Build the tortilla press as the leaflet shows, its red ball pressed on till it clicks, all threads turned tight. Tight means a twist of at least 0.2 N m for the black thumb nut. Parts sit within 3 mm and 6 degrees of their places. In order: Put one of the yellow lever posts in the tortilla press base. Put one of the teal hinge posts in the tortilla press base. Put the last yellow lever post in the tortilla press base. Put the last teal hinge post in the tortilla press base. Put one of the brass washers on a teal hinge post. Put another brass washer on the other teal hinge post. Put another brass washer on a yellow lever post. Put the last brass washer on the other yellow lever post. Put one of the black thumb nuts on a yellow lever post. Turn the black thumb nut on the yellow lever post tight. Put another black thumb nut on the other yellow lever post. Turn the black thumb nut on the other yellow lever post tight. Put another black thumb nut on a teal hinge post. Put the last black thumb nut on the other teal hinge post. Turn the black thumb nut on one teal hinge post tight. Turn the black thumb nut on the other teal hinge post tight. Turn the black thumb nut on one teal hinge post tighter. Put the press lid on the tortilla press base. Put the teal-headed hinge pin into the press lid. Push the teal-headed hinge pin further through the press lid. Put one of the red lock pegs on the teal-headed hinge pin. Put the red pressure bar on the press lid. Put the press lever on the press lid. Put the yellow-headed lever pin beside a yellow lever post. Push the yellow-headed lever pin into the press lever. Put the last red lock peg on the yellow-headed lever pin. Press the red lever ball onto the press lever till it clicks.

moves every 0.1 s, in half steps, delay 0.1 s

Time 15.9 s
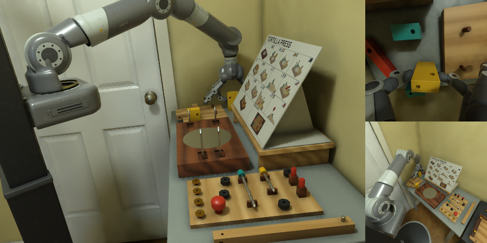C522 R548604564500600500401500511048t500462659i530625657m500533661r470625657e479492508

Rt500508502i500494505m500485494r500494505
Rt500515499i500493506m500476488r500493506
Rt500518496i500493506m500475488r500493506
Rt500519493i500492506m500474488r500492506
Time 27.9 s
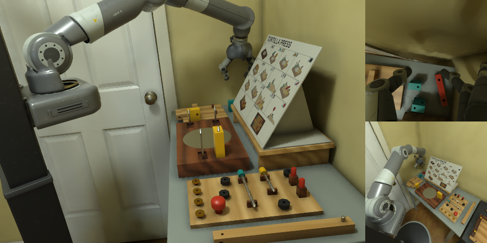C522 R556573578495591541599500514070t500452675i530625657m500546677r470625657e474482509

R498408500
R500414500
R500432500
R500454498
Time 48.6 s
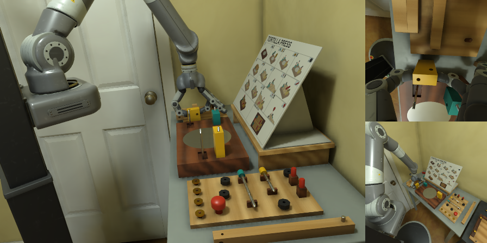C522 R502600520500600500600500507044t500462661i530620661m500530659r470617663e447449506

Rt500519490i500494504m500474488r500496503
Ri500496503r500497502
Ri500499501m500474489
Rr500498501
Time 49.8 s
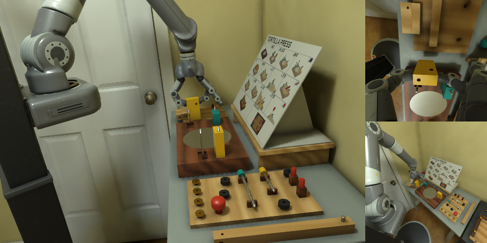C522 R502583519501600501600499508043t500464660i530605672m500530659r470604673e437439498

R494430432498466502500r500499500
R492452404500454500500
R491474386500446500500i500498501
R492488380498442502500i500498501r500498501
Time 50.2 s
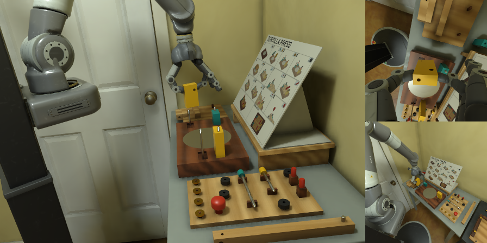C522 R500570505501600501595499531043t500464660i530600674m500530659r470601674e431432487

R498492380498440502500
R506486381498442500500i500498501r500496502
R514478380498444500500
R518474382498444500500
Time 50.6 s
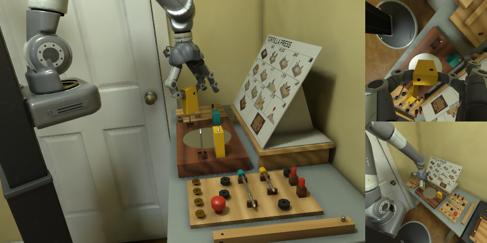C522 R500567479500600501572499569043t500464660i530599675m500530659r470599675e429428473

R521472386498440500500
R519472390498436500500
R514476399498434500500
R511482411498434500500
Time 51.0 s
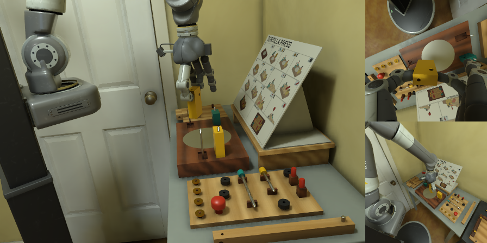C522 R503561453500600501534499594043t500464660i530598675m500530659r470598675e430428465

R505500439498452500500
R502520470498476500500
R501520492498490500500
hold
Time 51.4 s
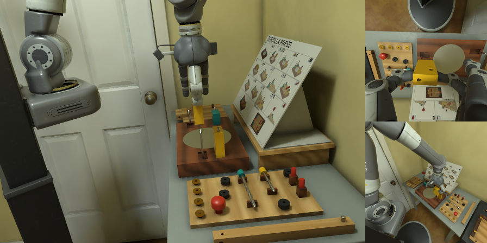C522 R505561439500600501499499600043t500464660i530598676m500530659r470598675e432428460

hold
hold
R500500500
hold
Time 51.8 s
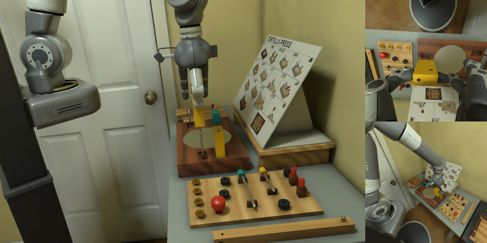C522 R505562439500600500497500600043t500464660i530598676m500530659r470598675e433429461

hold
R500506500
R500512498498500500500e511504509
R500514500
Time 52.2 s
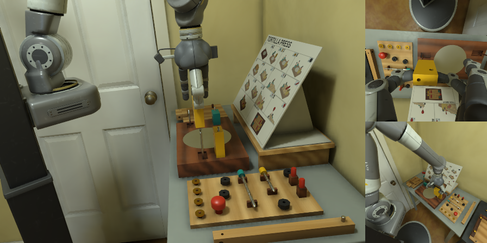C522 R505564439500600499497501600043t500464660i530598676m500530659r470598675e434429461

R500510502
R500508500
R500508498
hold
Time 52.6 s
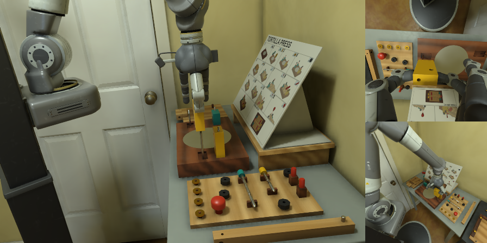C522 R505566439500600499497501600043t500464660i530598676m500530659r470598675e436430462

hold
hold
hold
hold
R500514500
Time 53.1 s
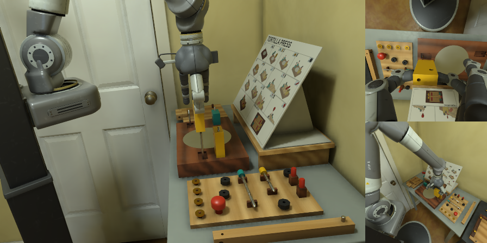C522 R505566439500600499497501600043t500464660i530598676m500530659r470598675e436430462

R500532500
R500550500
R500560500
R498562500
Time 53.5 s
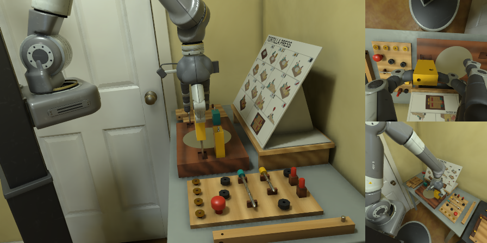C522 R505576439499600499497501600043t500464660i530598676m500531659r470598675e443433462

R498558500
R500546500
R500530498
R498518500
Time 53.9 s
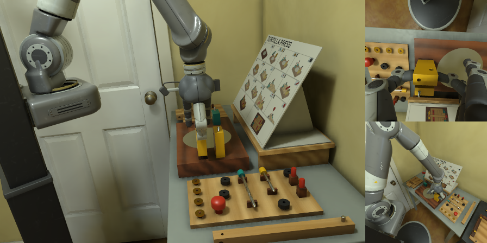C522 R505587439499600499497501600043t500464660i530598676m500531659r470598675e451438461

R498512500
R500512500
R500514500
R498514500
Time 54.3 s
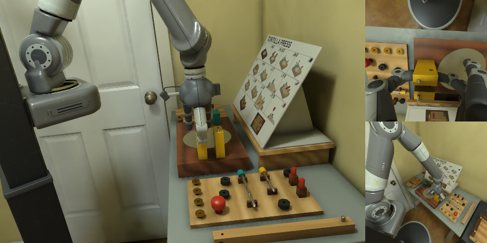C522 R505589439500600499497501600043t500464659i530598676m500530658r470598675e453438461

hold
hold
R500504500500498500500
R502498500500494498500
R502498502500494498500
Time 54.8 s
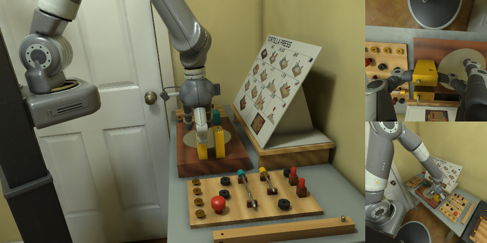C522 R505588439501600500495500600043t500464659i530598676m500530658r470598675e452438460

R502500504500496498500
R502500504500504498500
R500500504500512500500
R498502504500510500500
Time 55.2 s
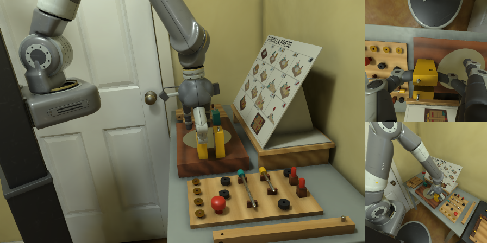C522 R505588439502600500497500600043t500464659i530598676m500530659r470598675e452438460

R496502502
R496500500500496500500
R496498498500488500500
R496500496500490500500
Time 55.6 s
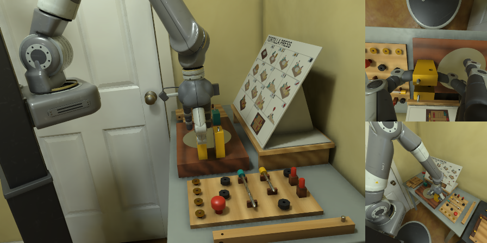C522 R505589439501600500497500600043t500464659i530598676m500530659r470598675e452438460

R498500496500496500500
R502500496500506500500
R503500494500512500500
R506498496500510500500
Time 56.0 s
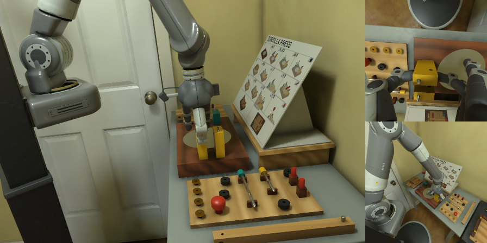C522 R505589439501600500498500600043t500464659i530598676m500530659r470598675e452438459

R506498498
R504500500498496500500
R502500502498488498500
R500500500500494498500
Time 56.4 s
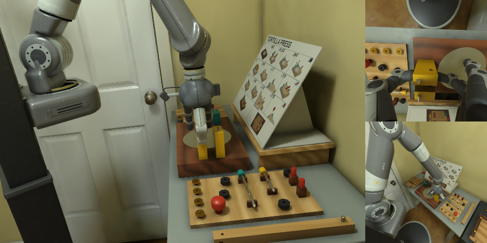C522 R505589439501600500496500600043t500464660i530598676m500530659r470598675e452438460

R500502500500502500500
hold
R500500500
hold
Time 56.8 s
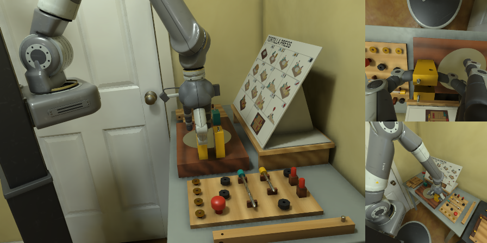C522 R505589439501600500497500600043t500464660i530598676m500530659r470598675e452438459

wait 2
R500502500
R500506500
R500508500
R500508500
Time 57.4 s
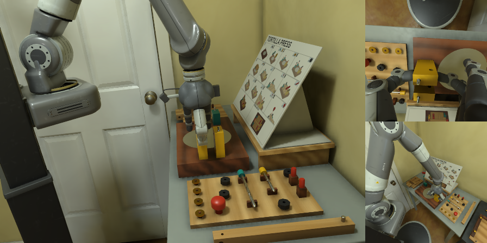C522 R505590439501600500497500600043t500464659i530598676m500530659r470598675e453439459

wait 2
Rt500509497m500486496r500499500
Rt500501500m500499500r500499500
R498500500t500498502m500501500r500501500
R498496500t500498504m500502500r500501500
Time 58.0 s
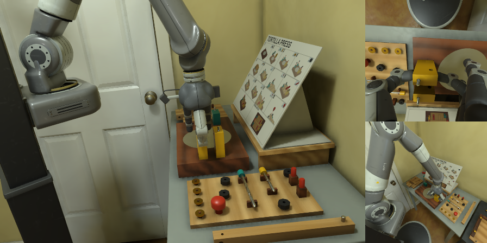C522 R505590439501600500497500600046t500462660i530598676m500532659r470597675e453439459

R500482500t500497507m500503501
R502462504t500493510i500508496m500510512r500507496e473484516
R508440519498504500500t500489513i500515491m500513518r500515491
R513432541498510500500t500493509i500520487m500507513r500516490
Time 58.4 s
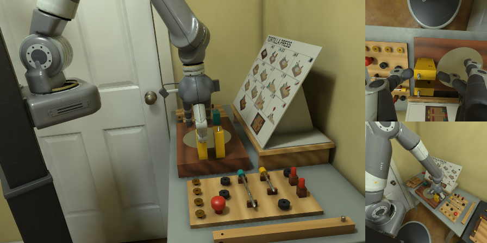C522 R506582440502600499498501600063t500455671i530604672m500542670r470604672e447435462

R522452576496520498500i500517488m500504507r500515490
R529480608492528497500t500499501i500512491r500513490
R526500626492534497500t500499500i500507494r500510492
R523510629492536495500t500502499i500504496r500506494
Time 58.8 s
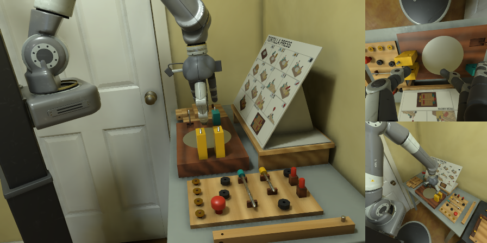C522 R511576462503600494518505598073t500450676i530622660m500546677r470621660e443434475

R518512625492536495500i500503497
R518512625493536493500i500504496r500501499
R519512627493536493500r500505496
R519512627493534493500r500505496
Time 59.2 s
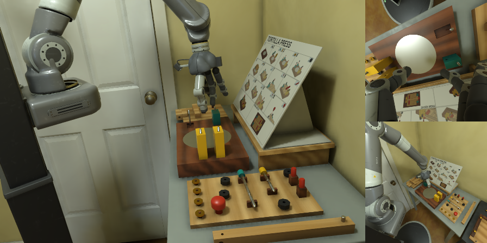C522 R515578486505599488542509590071t500451675i530621660m500546677r470620661e443438489

R519512627493534491500e488544597
R520512625493536491500
R526514622493538489500
R536518615493540487500
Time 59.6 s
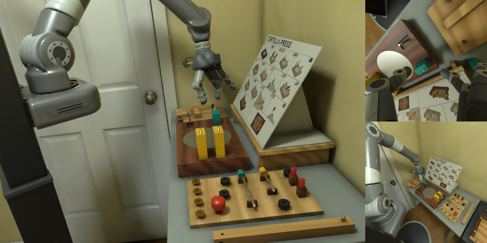C522 R521581517507597479569510572071t500452675i530621660m500546677r470623658e441452515

R557524602493546483500
R577528584492552479500e534600565
R589534561492554479500e555596536
R597534536494552476500e564602523
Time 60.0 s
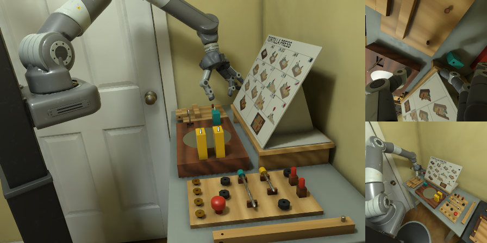C522 R536587536510594468592503540071t500452675i530621660m500546677r470623658e448473530

R594532522496548476500
R584534517496542478500
R569536512496532480500
R540540503499516488500
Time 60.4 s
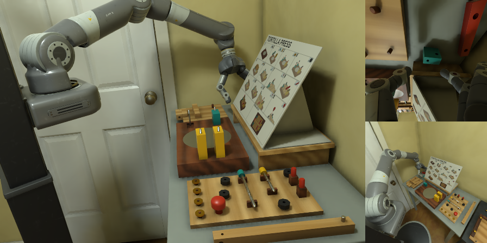C522 R554595541513591460599489508071t500452675i530621660m500546677r470623658e460497532

R516536497500504496500
R504518496
hold
hold
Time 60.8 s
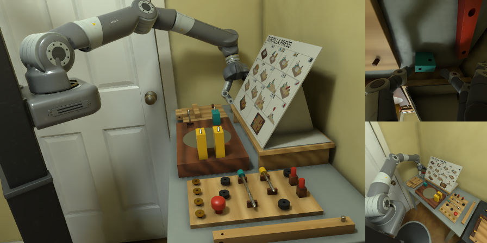C522 R556600541514590459599488506071t500452675i530621660m500546677r470623658e462502532

hold
hold
hold
hold
R500516500500502500500t500505493i500503497m500495492
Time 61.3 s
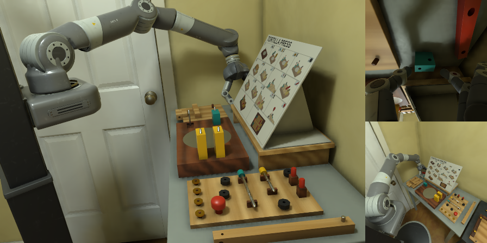C522 R556600540514590460599488506071t500452675i530621660m500546677r470623658e462502532

R500534500
R502542498t500504493m500496493
R502536500t500504493i500504496m500496493
R498522500t500504493m500496492
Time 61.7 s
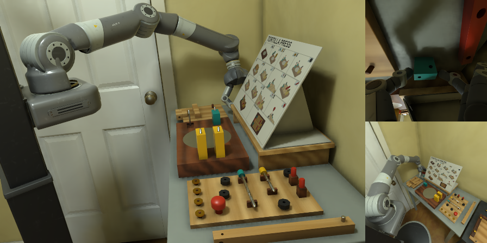C522 R556607540513590459599488505058t500458668i530620661m500539668r470623658e463507532

Rm500496493
Rt500501496m500496495
Rt500501497m500495498
Rt500501497m500495499
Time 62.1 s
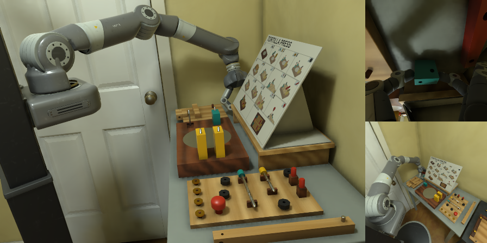C522 R556608540514590459599488506049t500462661i530620661m500534661r470623658e463508532

Rt500501500m500500499
Rt500505503i500503498m500491496r500499500
Rt500513501i500499501m500481492r500496503
Rt500518497i500495504m500474488r500493506
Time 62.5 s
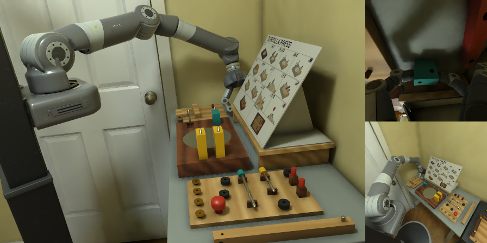C522 R556608540514590459599488506045t500462662i530621660m500531659r470619662e463508532

Rt500518495i500491507m500477490r500493505
Rt500519489i500491507m500475488r500494504
Rt500519487i500492505m500475489r500495504
Rt500519488i500494504r500492505
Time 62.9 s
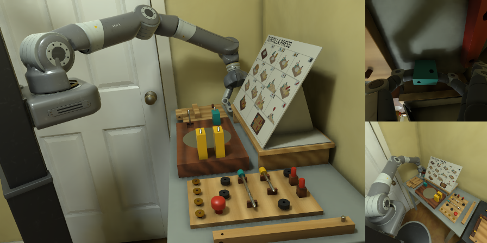C522 R556608540514590459599488506043t500464662i530613667m500530659r470611668e463508532

Rr500492505
R500498500t500518491i500493505r500495503
R498482500i500493504r500496502
R490466503500502500500i500496503r500497502
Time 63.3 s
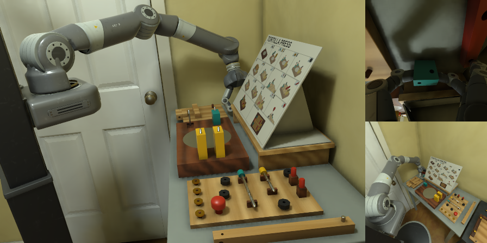C522 R556608541514590460599487506043t500464660i530609670m500530659r470604672e463507532

R463454513502508500500i500501499m500475490r500497502
R434450524504514500500
R412450533506518500500
R400452534506520500500r500501499
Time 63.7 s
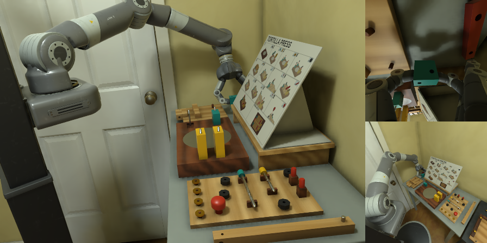C522 R543596545511592462599486496043t500464659i530604673m500531659r470601674e453493536

R394452525506526501500
R393452511506534501500
R398452484506546501500i500504497r500498501e436432499
R404454456508556503500e445430489
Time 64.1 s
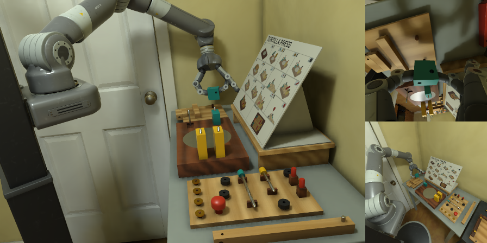C522 R520586548502594465595487471043t500464659i530603673m500531659r470602673e437477538

R420458426508562503500
R434464407504564506500
R443468398503566508500
R451472396499566508500
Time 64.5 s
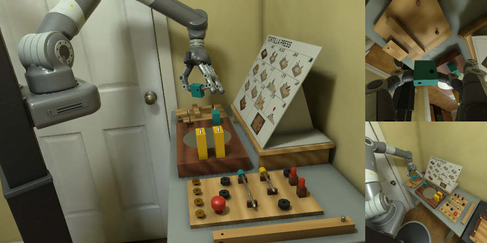C522 R506579532487595472575491434043t500464659i530602674m500531659r470600675e431465534

R455474393495568508500
R461480395493568511500
R480494401491566511500
R499510414489562511500
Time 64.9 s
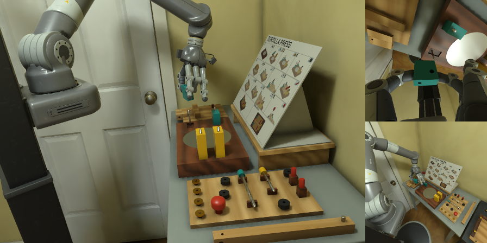C522 R496574507468593482528491404043t500464659i530602674m500531659r470600675e434458526

R506524445491542511500e549538506
R504532474495520506500
R499522492
hold
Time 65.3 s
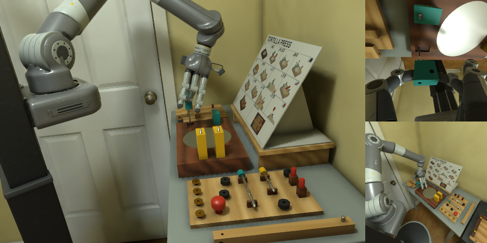C522 R496579500460590485508488401043t500464659i530602674m500531659r470600675e442464527

hold
hold
hold
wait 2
R500508500502500500500
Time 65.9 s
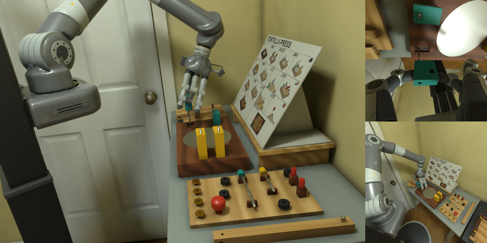C522 R496580500460590485509488401043t500464659i530602674m500531659r470600675e442464527

R500516502504502500500
R500516500504502500500
R500510500
R498508502
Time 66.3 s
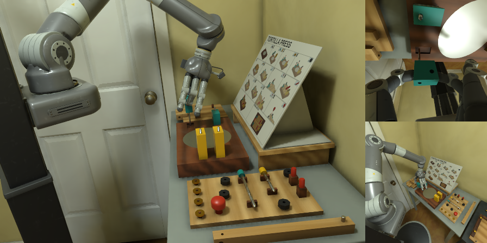C522 R496583500460591488507490401043t500464659i530602674m500531659r470600675e444465527

R498508502
hold
hold
hold
